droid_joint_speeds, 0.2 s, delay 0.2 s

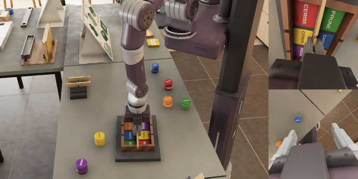R joints -9 13 20 131 0 17 9, 316 -146 1082, 0 0 -100, 0 -100 0, 94. L joints 82 49 47 91 -15 -7 55, 105 453 840, 3 -3 -100, 85 52 1, 10. Torso joints 862. Base. Camera -352 1262 1707, 41 -71 -58, -87 -49 -1

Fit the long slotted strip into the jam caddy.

[0.01, -0.01, 0.00, 0.01, 0.01, -0.01, -0.02, 0.00, -0.04, -0.39, 0.46, -0.13, 0.70, -0.03, -0.66, 1.00, 0.000, 0.000, 0.000, 0.00]
